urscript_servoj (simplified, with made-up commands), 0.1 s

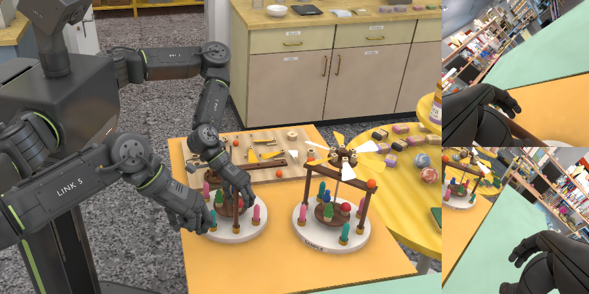R joints 112 75 -96 129 78 -73 48, 453 -252 335, 0 0 -100, 99 17 0, 30, tips 12 18 104, 20 61 105, 6 60 105, -8 34 55, -18 33 50. L joints 89 39 -115 123 22 -59 91, 483 58 137, 17 -6 -98, -92 34 -18, 38, tips 13 -14 104, 20 -64 105, 6 -65 106, -9 -34 55, -18 -33 48. Torso joints 783. Base. Camera 668 -802 909, -22 80 -56, 97 26 -1
right: servoj([1.9614, 1.3030, -1.6729, 2.2535, 1.3572, -1.2693, 0.8299])
right: rq_move(161)
right: set_thumb([0.012, 0.018, 0.104])
right: set_index([0.020, 0.061, 0.105])
right: set_middle([0.006, 0.060, 0.105])
right: set_ring([-0.008, 0.034, 0.055])
right: set_little([-0.018, 0.033, 0.050])
left: servoj([1.5491, 0.6753, -2.0128, 2.1390, 0.3836, -1.0302, 1.5969])
left: rq_move(135)
left: set_thumb([0.013, -0.014, 0.104])
left: set_index([0.020, -0.064, 0.105])
left: set_middle([0.006, -0.065, 0.106])
left: set_ring([-0.009, -0.034, 0.055])
left: set_little([-0.018, -0.033, 0.048])
set_torso([0.783])
set_base([0.000, 0.000, 0.0000])

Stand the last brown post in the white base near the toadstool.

right: servoj([1.9617, 1.2995, -1.6726, 2.2491, 1.3593, -1.2696, 0.8285])
right: rq_move(160)
right: set_index([0.020, 0.060, 0.105])
right: set_ring([-0.009, 0.034, 0.055])
right: set_little([-0.017, 0.033, 0.050])
left: servoj([1.5134, 0.6694, -2.0209, 2.1163, 0.3461, -1.0207, 1.6089])
left: rq_move(134)
left: set_thumb([0.012, -0.014, 0.104])
left: set_little([-0.018, -0.033, 0.049])
